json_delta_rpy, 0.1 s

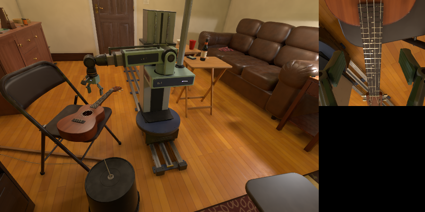R 75 -517 608, 0 0 -100, -51 -86 0, 80. Base. Camera 1114 -416 1165, -78 29 -55, 31 95 7

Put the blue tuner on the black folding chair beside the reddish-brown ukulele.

{"base": {"forward": -11.5, "left": 0.0, "turn_left": 0.9}}
